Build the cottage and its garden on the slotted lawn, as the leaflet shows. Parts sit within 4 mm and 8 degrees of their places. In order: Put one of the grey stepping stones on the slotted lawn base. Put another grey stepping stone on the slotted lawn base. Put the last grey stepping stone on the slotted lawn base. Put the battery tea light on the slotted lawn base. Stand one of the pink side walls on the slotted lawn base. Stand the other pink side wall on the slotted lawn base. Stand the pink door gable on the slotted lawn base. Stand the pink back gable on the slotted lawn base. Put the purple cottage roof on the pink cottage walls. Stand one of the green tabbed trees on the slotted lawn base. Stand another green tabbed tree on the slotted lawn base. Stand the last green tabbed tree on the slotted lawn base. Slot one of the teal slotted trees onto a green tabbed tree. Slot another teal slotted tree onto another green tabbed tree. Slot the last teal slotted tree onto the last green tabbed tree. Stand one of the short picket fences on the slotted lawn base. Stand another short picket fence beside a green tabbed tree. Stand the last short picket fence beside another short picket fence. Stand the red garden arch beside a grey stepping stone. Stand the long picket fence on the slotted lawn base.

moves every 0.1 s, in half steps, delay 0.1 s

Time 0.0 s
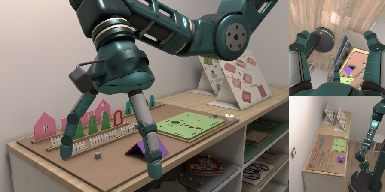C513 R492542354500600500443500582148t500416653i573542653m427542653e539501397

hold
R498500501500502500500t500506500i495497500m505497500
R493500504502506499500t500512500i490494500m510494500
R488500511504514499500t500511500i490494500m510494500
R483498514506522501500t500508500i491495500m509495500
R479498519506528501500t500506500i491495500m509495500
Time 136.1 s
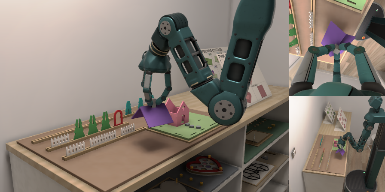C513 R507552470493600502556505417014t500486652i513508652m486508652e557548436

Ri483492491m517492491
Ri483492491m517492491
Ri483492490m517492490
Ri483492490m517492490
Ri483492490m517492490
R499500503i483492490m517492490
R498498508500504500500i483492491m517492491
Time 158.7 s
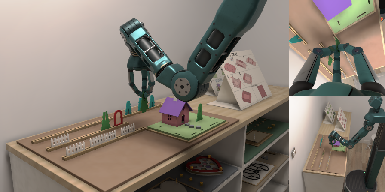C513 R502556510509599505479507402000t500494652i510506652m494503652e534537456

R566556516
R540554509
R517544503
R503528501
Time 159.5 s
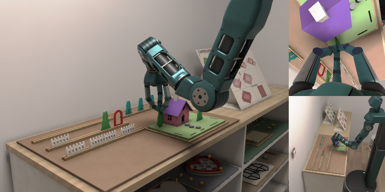C513 R515570513511599504479507402000t500494652i510506652m494503652e547543452

hold
R501500502
R502502506503500498500
R502504506505500497500
R501504504
R501504502
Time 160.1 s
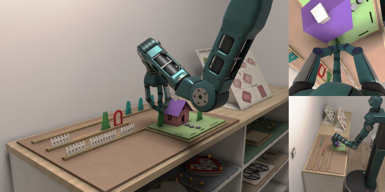C513 R515571513512599506479509403000t500494652i510506652m494503652e547544451

R500506500
R500510500
R500510500
R500510500
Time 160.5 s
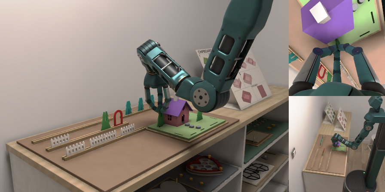C513 R515572514512599507479509403000t500494652i510506652m494503652e548544451

R500510500
R500508500
R502508499
hold
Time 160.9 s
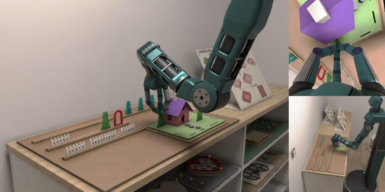C513 R515573514512599507479509403000t500494652i510506652m494503651e548544451

R500508500
hold
R498500501
hold
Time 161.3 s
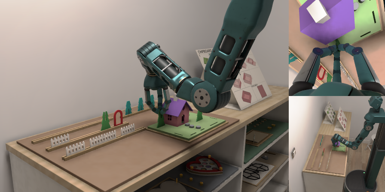C513 R515573514512599507479509403000t500494652i510506652m494503651e548544451

hold
hold
R502502499
Rm517490487
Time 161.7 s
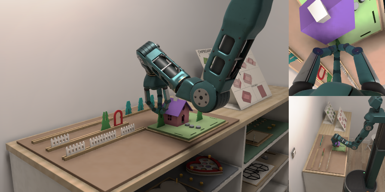C513 R515573514512599507479509403000t500494652i510506652m494503651e548544451

Rt500508494i486492490m511493491
Rt500496499i497498497m499501498
Rt500488501i505503500m490506501
Rt500488502i506503501m489506502
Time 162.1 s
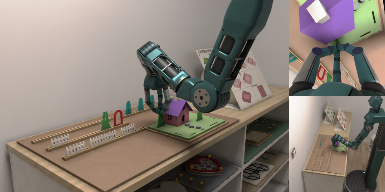C513 R515573514512599507479509403001t500493651i511506652m494504651e548544451

Rt500491501i506503501m489506502
Rt500497500i503502501m495503501
Ri501500500m499501500
hold
